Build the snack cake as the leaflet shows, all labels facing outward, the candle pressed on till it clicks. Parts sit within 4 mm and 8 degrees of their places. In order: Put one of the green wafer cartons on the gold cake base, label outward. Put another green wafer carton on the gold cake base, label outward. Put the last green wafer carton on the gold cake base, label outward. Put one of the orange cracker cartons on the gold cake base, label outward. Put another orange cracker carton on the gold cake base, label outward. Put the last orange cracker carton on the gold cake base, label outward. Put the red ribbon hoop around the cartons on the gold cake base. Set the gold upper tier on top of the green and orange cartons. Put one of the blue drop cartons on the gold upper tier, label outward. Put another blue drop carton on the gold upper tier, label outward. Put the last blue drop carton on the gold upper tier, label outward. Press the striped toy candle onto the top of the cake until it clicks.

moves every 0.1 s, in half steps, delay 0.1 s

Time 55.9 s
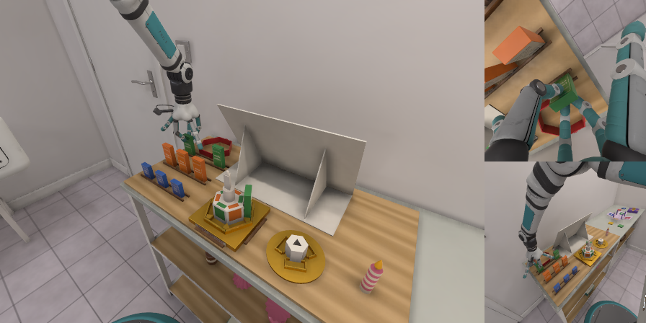C534 R443601448494600504559500581020t500481647i610464631m510514647r489514647l388464630e423465377

Rt500503498m498498498r502498498
Rt500507496i501500499m497496496r502496497l501500500
Rt500511495i498501502m497494496r503495496l504501503
Rt500511495i495502505m497493496r503494496l506502505
R501492498t500509495i493502505l505502504
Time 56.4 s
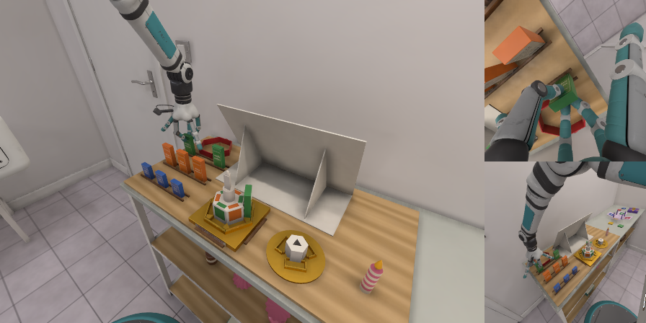C534 R443601448494600504559500581015t500483647i609465633m508512647r492512646l394465635e423465377

R501482498i494502505m497492496l503501503
R502466494i494502504r502493497l502501501
R503448488500502500500i493502504l501500500
R504434472500514500500i496501503m498493496l502501502
R507426449502532501500i495501503l506502503
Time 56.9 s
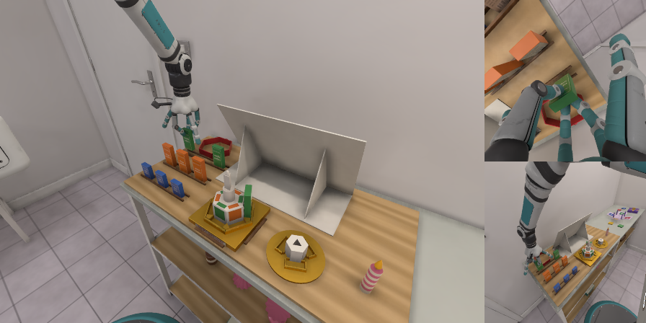C534 R443592446495600504561500579015t500483646i598469641m508512646r492512646l400467640e423460375

R510428430502548501500
R511436418501558503500i499500500r501494497l503501502
R509446413501564503500i499500500m499492497l505502502
R512456410502564501500i498501501
R516462407502564501500i496501502l503501501
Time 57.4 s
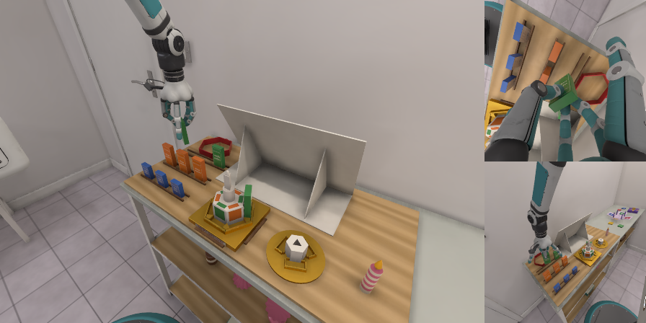C534 R446575426496600509592500539015t500483646i595469643m508512646r492512646l408470644e423437361

R517466406502564501500r501493497l502501501
R519472405502564501500
R524478406503564499500i498501501
R529482404501564498500
R535486406500564500500
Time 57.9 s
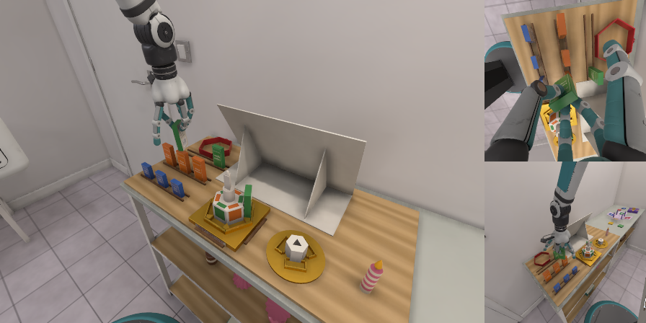C534 R452568400503599512598500478015t500483647i591470645m508511647r492512646l411471645e422423344

R547494411501564498500
R555502416501564498500
R563512426501564498500
R573520440501562498500
R577530455499556497500
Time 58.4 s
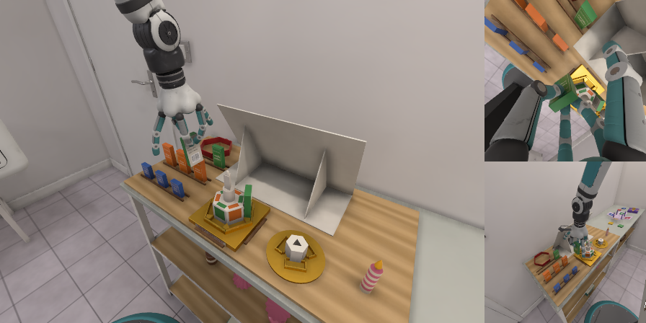C534 R467569378510599510567500426015t500483647i590471645m508511647r492512646l411471645e426418333

R579540471499546497500
R566548483499532497500
R540552493499514497500i499500500m500492496r500493497
R521554497501504498500
R511554495
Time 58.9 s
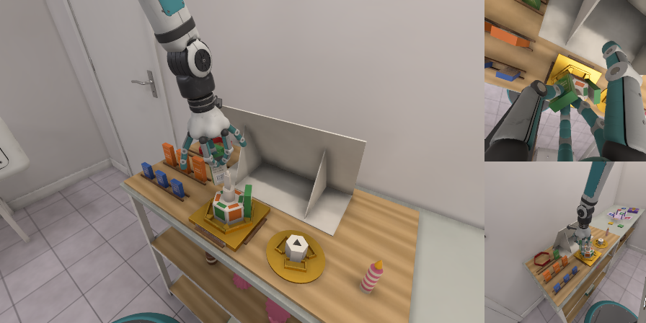C534 R483581373514599506541500409015t500482647i590471645m508511646r492511646l411471645e440427337

R506546494
R502532497
R499518497
hold
hold
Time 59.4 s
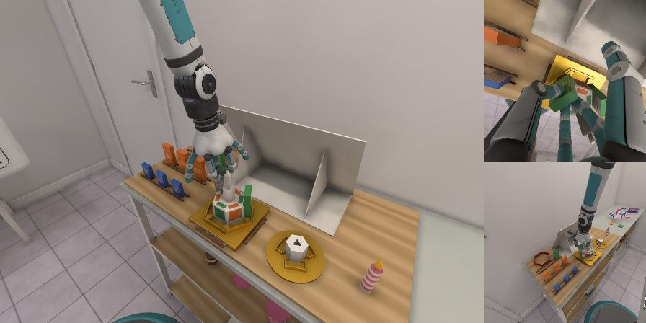C534 R484591372514599506541500409015t500482647i589471645m508511646r492511646l411471645e446435342

hold
R502502497
R503506495501500503500
R504508493502502504500t500510495m500493497r499494498
R504508493504502505500
R499508494
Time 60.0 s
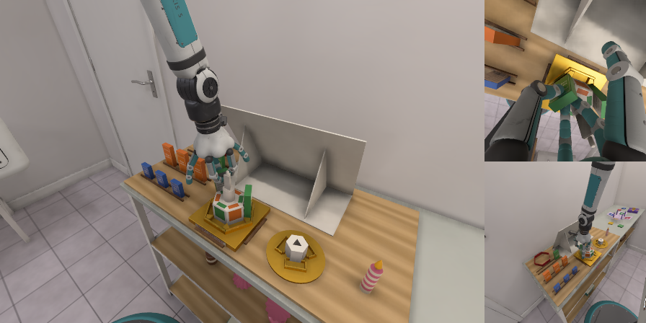C534 R485593372512599507540501408015t500482647i589471645m508511646r491511646l411471645e448436342

R494506494
R492506495
R493506496
R499506497499500504500
R506508499499500509500
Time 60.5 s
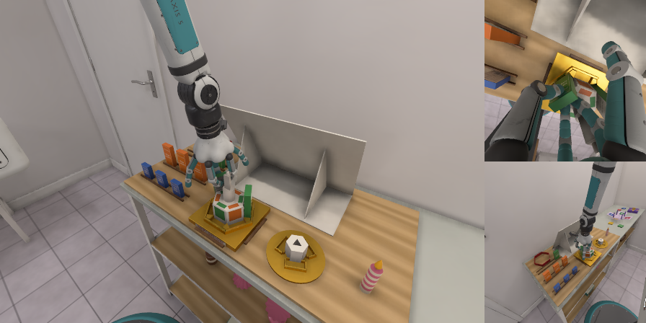C534 R484595371511599508540503408015t500483647i589471645m508511646r491511646l411471645e449438342

R510510499500500512500
R512508500500500512500
R507504500500500507500
Rm501493498
hold
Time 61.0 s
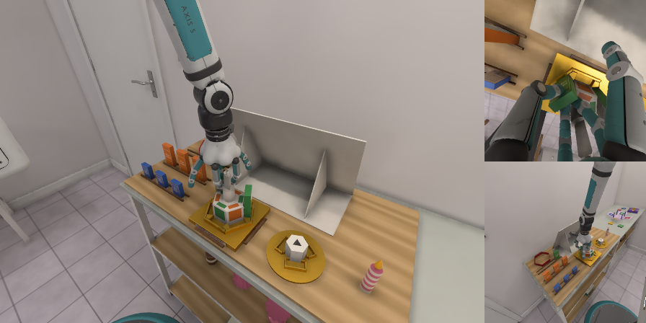C534 R486597371502600507540505408015t500483647i589471645m508511646r491511646l411471645e453441342

hold
R498496499t500505498m501496499r499497499
R498492499t500501500m500500499r500499500
R499492497t500499500m500501500r500501500
Rm501501500r499501500
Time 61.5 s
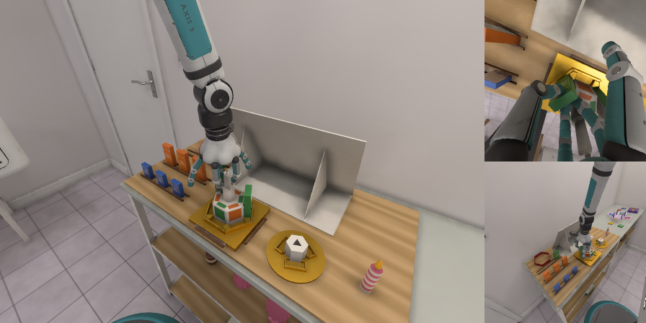C534 R486597371502600507540506408016t500482647i589471645m509512647r491512646l411471645e452441341

Rt500500499
R498498499t500499500m502501500r498501500
Rt500495499i502500499m503504499r496504499l498499499
R498496499t500491499i512496494m506508500r494507500l488496493
R499486497t500490499i513496492m507510500r493510500l487496492
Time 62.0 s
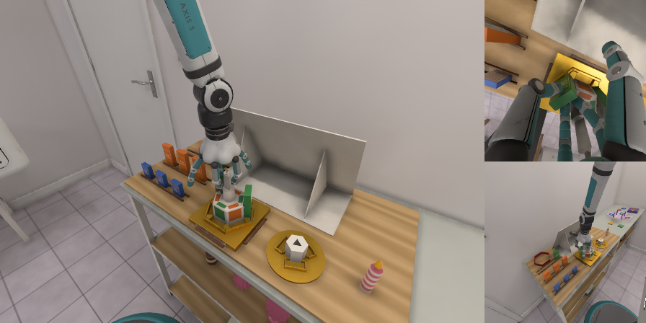C534 R486596371502600507540506408024t500477647i591471644m511515646r489515646l410471645e452441341

R498470499t500493500i513496492m506509500r494509500l487496492
R496444499502494501500i511496492r496506500l489496493
R490422501499484502500i510497492l492497494
R476422503495462504500l493497494
R463432509493440507500
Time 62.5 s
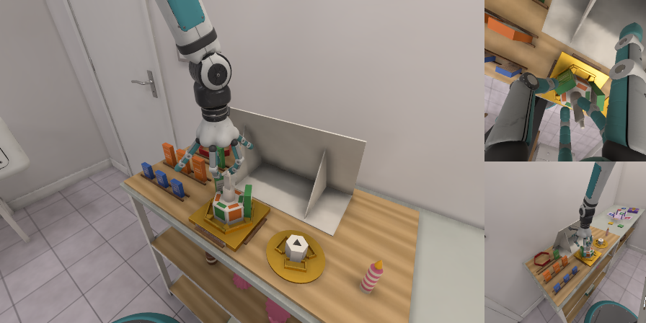C534 R484583371501600507548505413046t500469646i609465632m518525646r482525646l392465633e447432337

R451448516492432509500i503499497
R444464523490430508500l496499496
R440478533489430505500i503499497
R442488541489430502500
R446496546489430502500l497499497
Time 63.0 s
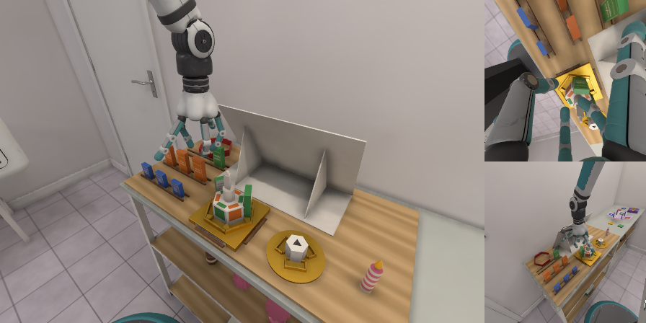C534 R470572378494600495592503460046t500469646i611464631m518525646r481525646l390464631e435425338

R452500552489432502500
R462506558490432501500
R470510564489430498500
R483514566491430496500
R494516568492432495500
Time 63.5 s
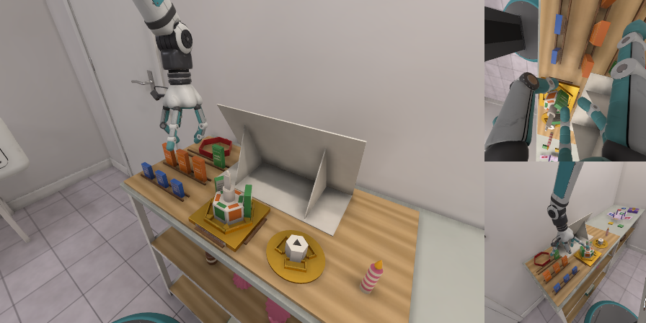C534 R459573392501599483598502520046t500469646i611464631m518525646r481525646l389464631e428429350

R507518567493432493500
R519520563493432493500
R538526566494444494500
R555534570499458494500
R559540563501476496500
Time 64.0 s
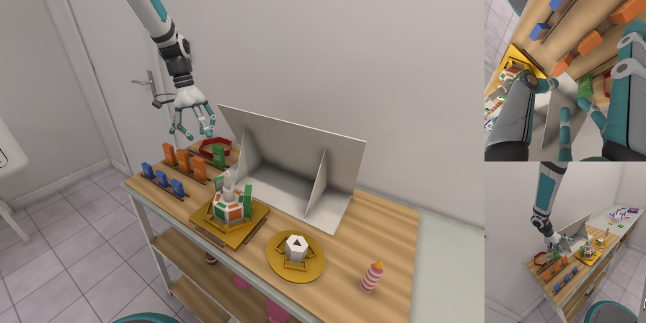C534 R465580413520596482565501576046t500469646i611464631m518525646r481525646l389464631e425441363

R556542549
R537536531
R515526517
R504510505
R500500500
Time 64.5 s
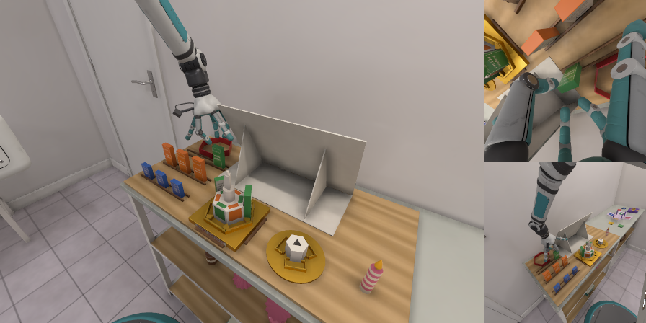C534 R475590424522596483559500581047t500469646i611464631m518525646r481525646l389464631e431456370

hold
hold
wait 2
R502498497
R503498495
hold
